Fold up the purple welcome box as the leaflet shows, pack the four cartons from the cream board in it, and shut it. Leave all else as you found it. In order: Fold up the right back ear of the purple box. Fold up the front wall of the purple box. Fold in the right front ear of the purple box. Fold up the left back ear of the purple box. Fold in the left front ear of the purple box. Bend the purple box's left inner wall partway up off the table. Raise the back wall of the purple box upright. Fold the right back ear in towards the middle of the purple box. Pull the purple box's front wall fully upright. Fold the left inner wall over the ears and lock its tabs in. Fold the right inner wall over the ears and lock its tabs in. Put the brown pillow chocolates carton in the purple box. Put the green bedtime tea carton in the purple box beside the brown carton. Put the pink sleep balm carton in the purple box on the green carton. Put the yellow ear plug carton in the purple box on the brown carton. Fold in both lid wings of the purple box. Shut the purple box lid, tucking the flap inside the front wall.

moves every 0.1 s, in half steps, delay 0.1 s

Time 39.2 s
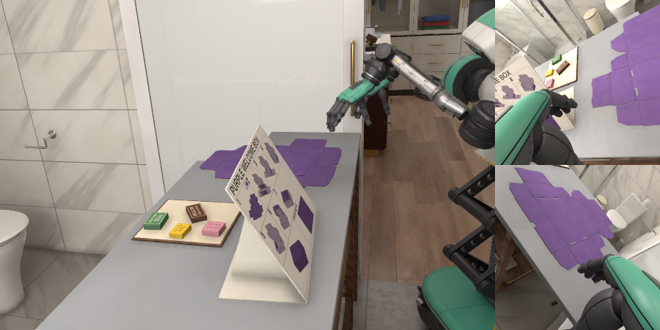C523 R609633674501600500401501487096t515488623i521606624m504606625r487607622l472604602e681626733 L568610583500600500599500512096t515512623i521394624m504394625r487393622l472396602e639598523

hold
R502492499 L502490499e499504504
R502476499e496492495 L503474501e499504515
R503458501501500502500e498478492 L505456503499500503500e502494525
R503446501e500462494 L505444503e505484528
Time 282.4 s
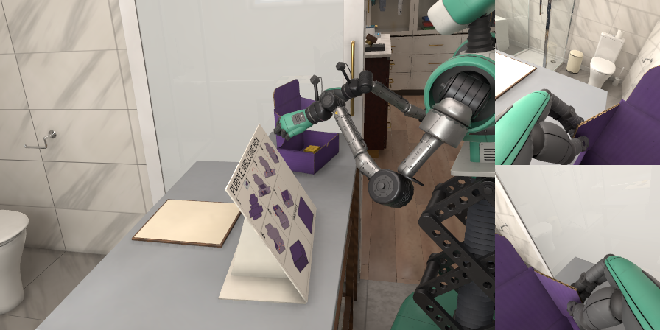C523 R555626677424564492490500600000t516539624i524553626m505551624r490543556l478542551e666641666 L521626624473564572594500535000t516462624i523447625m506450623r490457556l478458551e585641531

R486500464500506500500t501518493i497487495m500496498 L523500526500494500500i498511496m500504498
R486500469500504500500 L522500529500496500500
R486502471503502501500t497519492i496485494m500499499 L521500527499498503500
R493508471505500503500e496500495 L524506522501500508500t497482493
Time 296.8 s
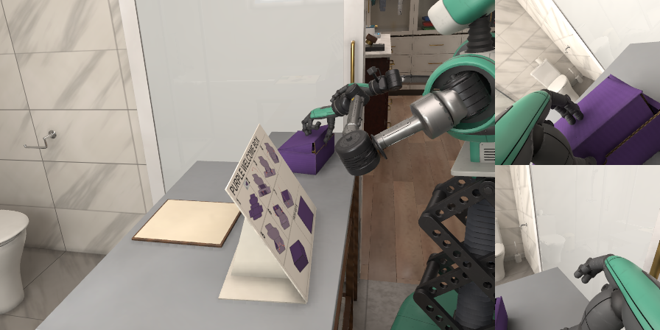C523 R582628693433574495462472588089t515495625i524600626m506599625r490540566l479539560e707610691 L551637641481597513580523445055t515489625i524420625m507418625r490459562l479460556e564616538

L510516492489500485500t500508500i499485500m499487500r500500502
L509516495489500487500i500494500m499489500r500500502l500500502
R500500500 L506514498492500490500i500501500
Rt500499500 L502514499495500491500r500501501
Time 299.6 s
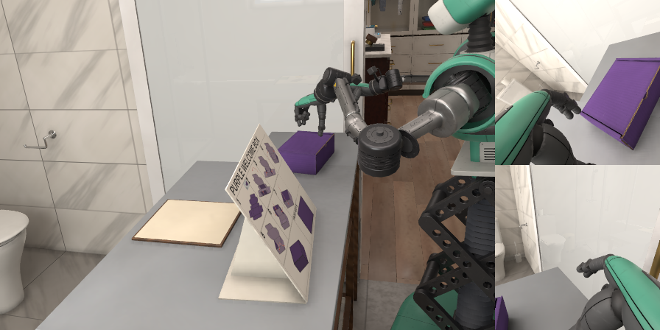C523 R583628692433574495462472588096t515488623i524606624m506606625r490540566l479539560e707610691 L541617605491599514555517418074t515498625i524409625m506409625r490460566l478461560e567600497

hold
hold
hold
hold
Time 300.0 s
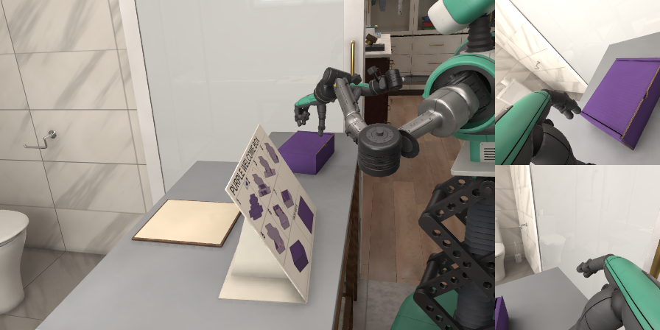C523 R583628692433574495462472588096t515488623i524606624m506606625r490540566l479539560e707610691 L541617605491599514555517418074t515498625i524409625m506409625r490460566l478461560e567600497

hold
hold
hold
hold
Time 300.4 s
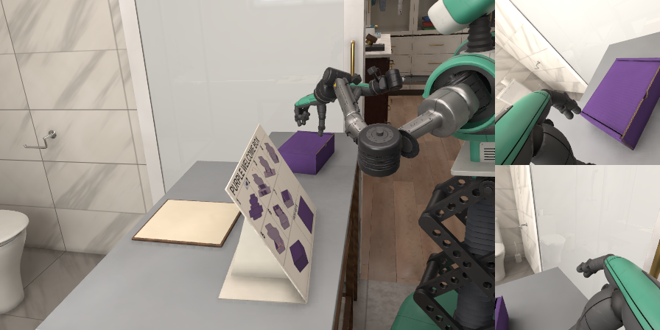C523 R583628692433574495462472588096t515488623i524606624m506606625r490540566l479539560e707610691 L541617605491599514555517418074t515498625i524409625m506409625r490460566l478461560e567600497

done
